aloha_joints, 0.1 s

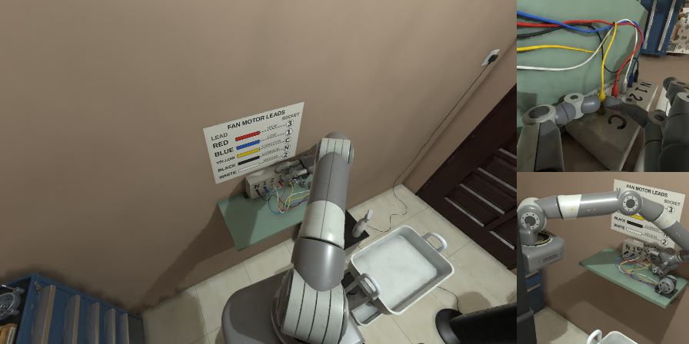R joints 38 75 -9 54 -96 -119 70, 586 -255 63, -2 81 -59, -6 59 81, 4, tips 0 -16 158, 30 101 173, 0 11 161, -30 100 173. Torso joints 908. Base. Camera 13 128 857, 64 -24 -73, -35 -94 0
[0.661, 1.308, -0.153, 0.936, -1.680, -2.078, 1.217, 0.02, 0.000, -0.016, 0.158, 0.030, 0.101, 0.173, 0.000, 0.011, 0.161, -0.030, 0.100, 0.173, 0.908, 0.000, 0.000, 0.000]

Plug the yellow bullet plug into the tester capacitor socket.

[0.661, 1.317, -0.147, 0.914, -1.674, -2.082, 1.233, 0.00, 0.000, -0.002, 0.149, 0.030, 0.098, 0.175, 0.000, -0.013, 0.145, -0.030, 0.098, 0.175, 0.908, 0.000, 0.000, 0.000]
